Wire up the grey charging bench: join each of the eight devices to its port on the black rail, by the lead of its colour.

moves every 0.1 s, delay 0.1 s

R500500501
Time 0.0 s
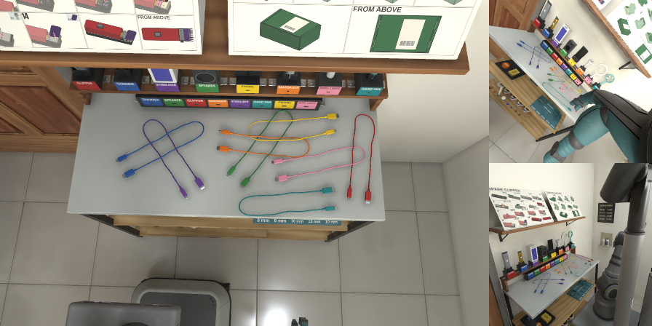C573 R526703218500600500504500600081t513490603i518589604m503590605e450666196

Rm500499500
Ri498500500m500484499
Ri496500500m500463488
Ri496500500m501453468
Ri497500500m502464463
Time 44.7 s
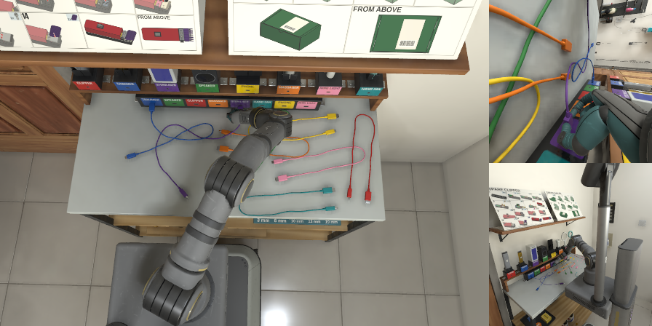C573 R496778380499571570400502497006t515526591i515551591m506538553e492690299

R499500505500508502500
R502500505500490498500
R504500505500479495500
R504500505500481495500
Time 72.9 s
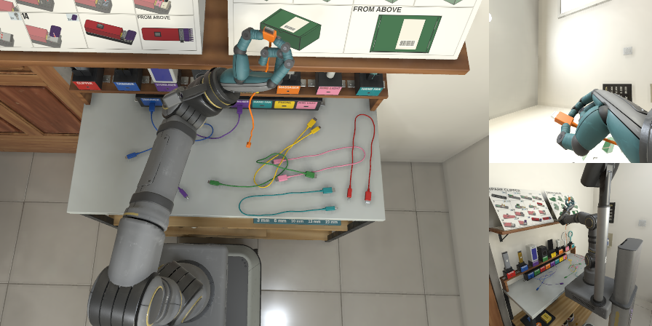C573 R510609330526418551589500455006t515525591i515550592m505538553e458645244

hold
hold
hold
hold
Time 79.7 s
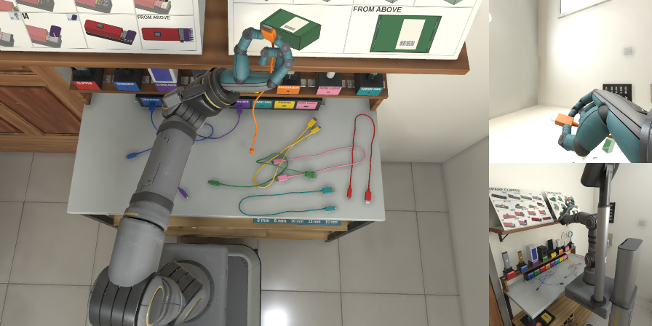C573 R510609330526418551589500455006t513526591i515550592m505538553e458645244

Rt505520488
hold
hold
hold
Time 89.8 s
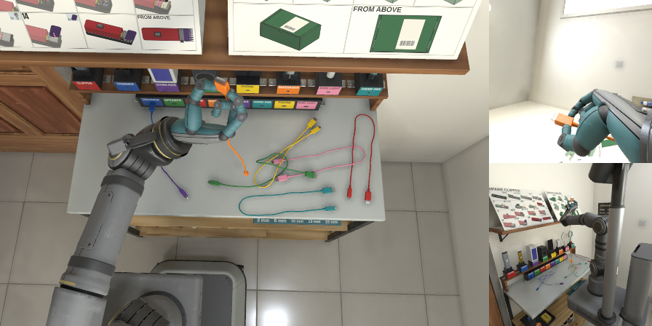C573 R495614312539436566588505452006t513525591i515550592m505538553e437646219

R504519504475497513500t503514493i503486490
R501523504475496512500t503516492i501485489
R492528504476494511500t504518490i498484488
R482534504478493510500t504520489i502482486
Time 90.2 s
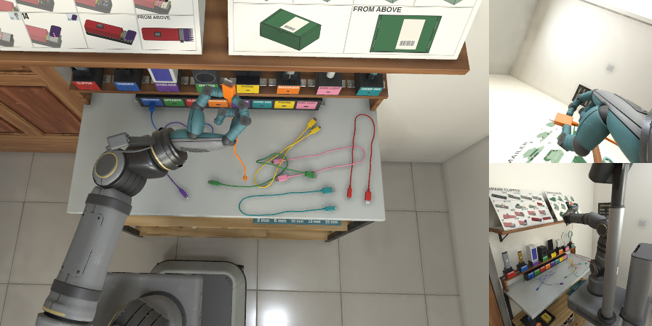C573 R496623314544467583589504455006t514525591i517550592m505538553e434648211

R471536504484493508500t504521488i504481486
R463536504490494506500i504481486
R459535503494495505500
R457534503495496505500
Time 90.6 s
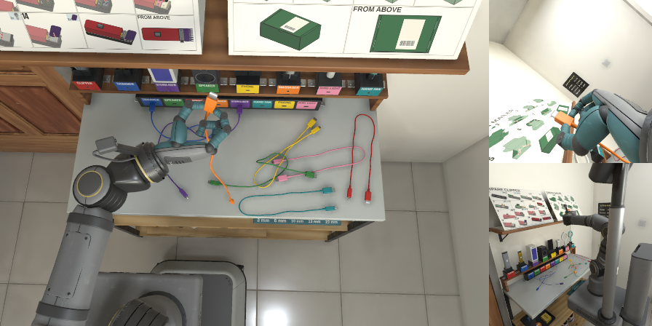C573 R484637315538488591592505462006t516525591i515549591m505538553e433650205

R457534503495496505500
R457534503495496505500
R458535502492495505500
R458535502490494505500
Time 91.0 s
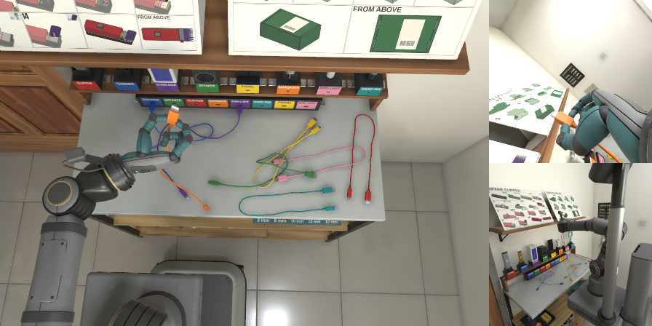C573 R467650316534496594594508466006t516525591i515549591m505538553e433650203

R459537502488494505500e502499501
R460540504487494505500
R466547509485493505500
R475554516484492505500
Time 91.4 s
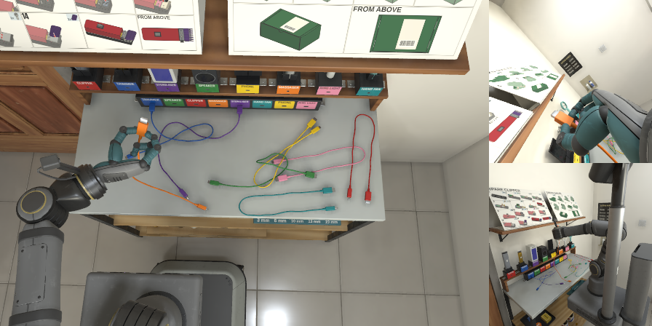C573 R451666316526512596596509473006t516525591i515549591m505538553e435649205

R489560523484492504500
R500564529485493503500
R511565532485493503500
R518564534485494502500
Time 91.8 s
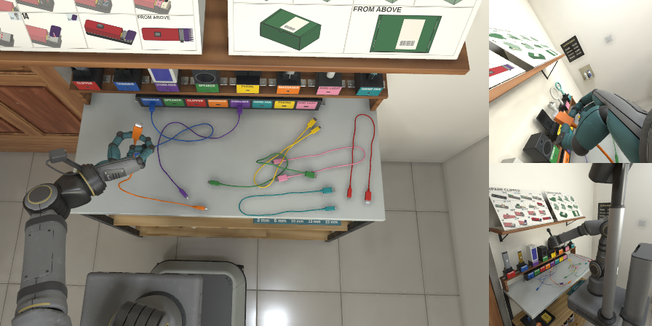C573 R446689325516532593598508480006t516525591i515549591m505538553e439645220

R524561535486494501500
R527560536487495501500
R529559537487495500500
R530559536488496500500
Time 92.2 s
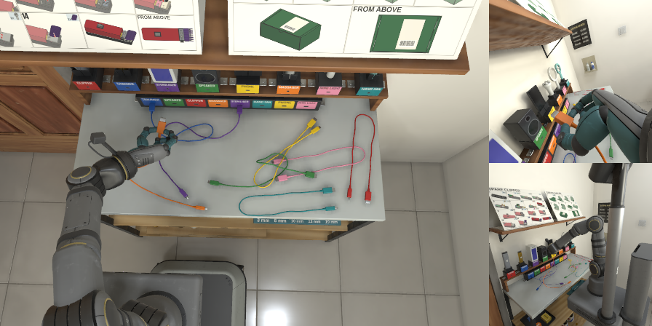C573 R454714338509549586599507485006t516525591i515549591m505538553e447647243

R530560536489496499500
R529560536489496499500
R528560535489496498500t501522487i504481487e525537550
R527560535490496499500e523542546
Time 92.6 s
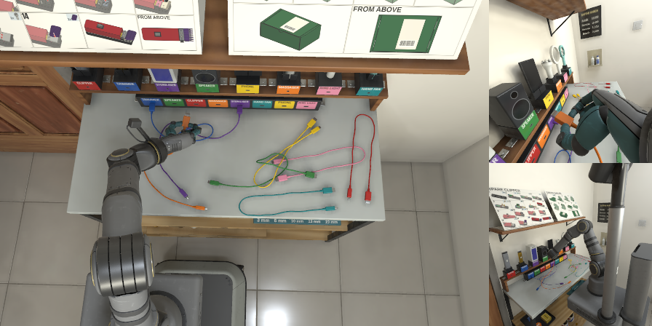C573 R465737352506562578599504490006t516525591i515549591m505538553e457658264

R525562534490496499500
R524562533490496499500
R522559531491496499500
R520553528492496499500
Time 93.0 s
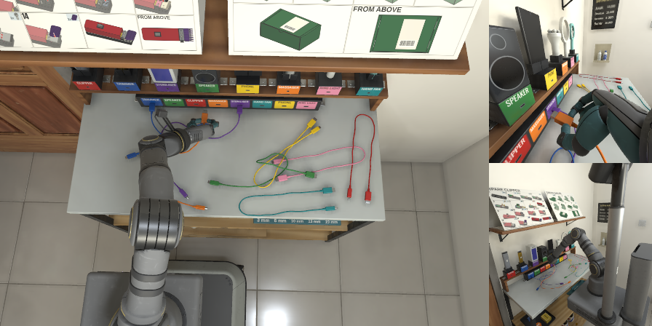C573 R473761364503572569600501494006t515525591i516550592m505538553e462677279

R516543522494497499500
R512531517496498499500
R507517510
hold
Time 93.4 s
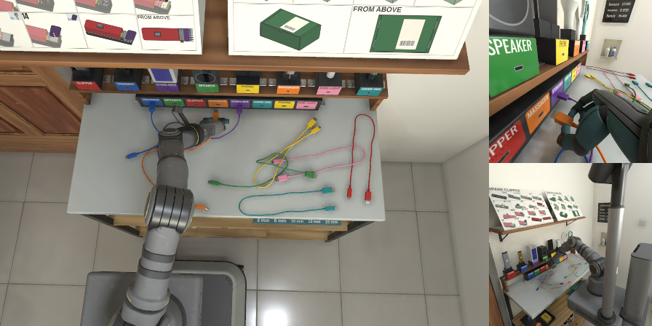C573 R478777372502578563600500498006t515525591i516550592m505538553e463690285

Rt502518490i503484490
Rt501514493i502488493m500500499
Rt501510495i501491495
hold
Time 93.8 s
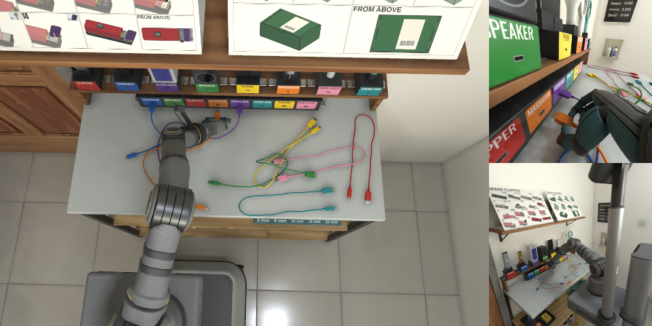C573 R479778372502578563600500498006t515525591i515550592m505538552e463690285

hold
hold
hold
R500498500
hold
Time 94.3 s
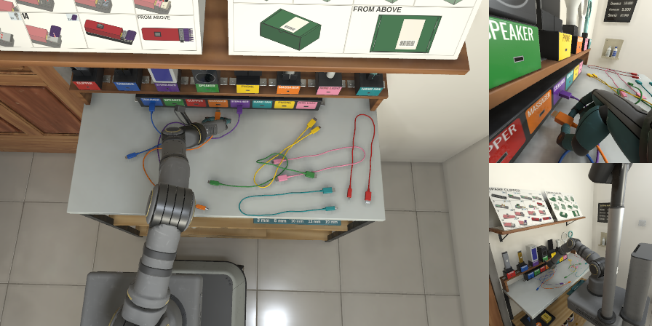C573 R479778372502577563600500498006t515525591i515550592m505538552e463690285

hold
hold
R501501503496498498500
R501502506493497496500
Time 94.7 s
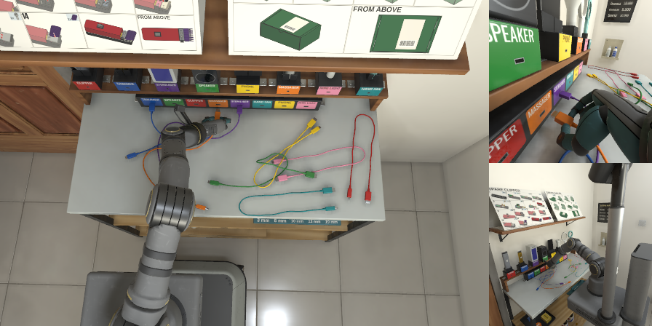C573 R479778372502578562600499498006t515525591i515550592m505538552e463690285

R501502508492496495500
R500501507492496495500
R500500507
R500500507
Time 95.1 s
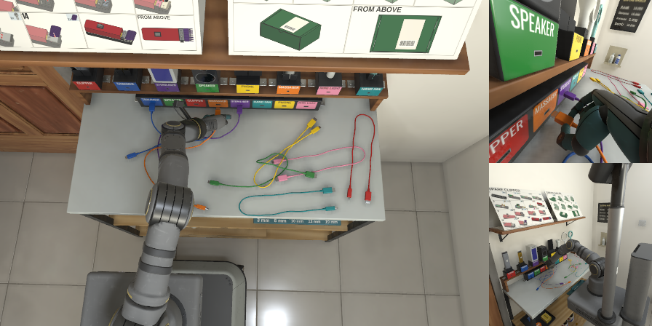C573 R479779375504584554600493503006t515525591i515550592m505538552e462693287

hold
R501499502
R501499501500500500500
hold
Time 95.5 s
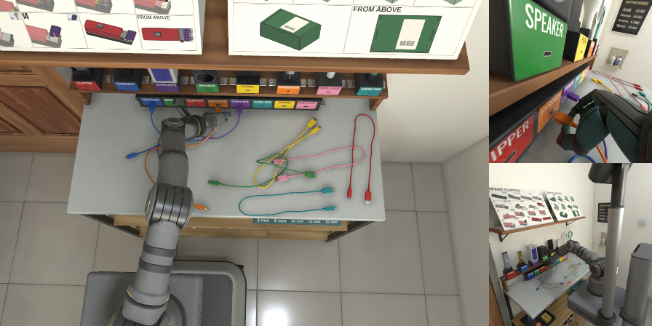C573 R479779376504584554600493504006t515525591i515550592m505538552e462694287

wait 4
R501500500500500499500
hold
hold
R500500501
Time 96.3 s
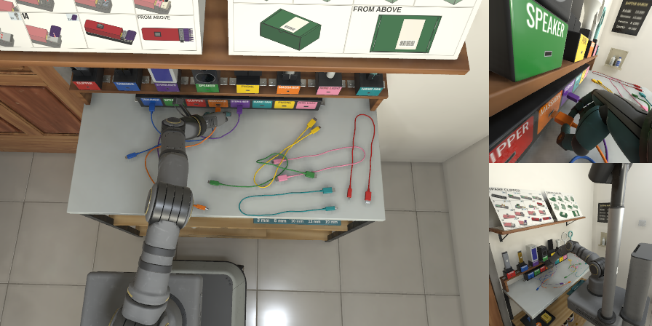C573 R479779377505584554600492504006t515525591i515550592m505538552e461695287

R500500502
R500500503
R500500503
R500500503
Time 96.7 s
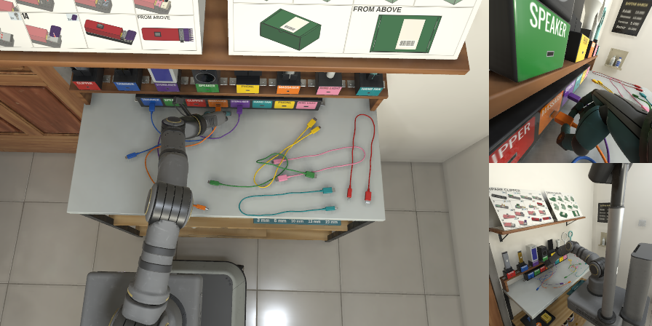C573 R479779377505584554600492504006t515525591i515550592m505538552e461696288

R500500503
R500499503t501513493i502489493m500500501
Rt502515492i503487492
Rt502517491i503485491
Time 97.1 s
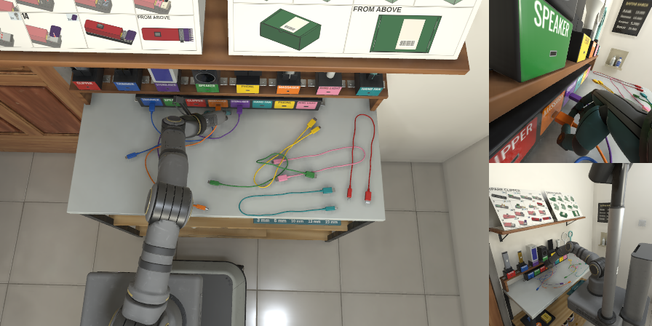C573 R479779378505584554600492504006t515525591i515550592m505538552e461696288

Rt502519490i504483489
Rt502520488i504482487
Rt503521487i504481486
hold
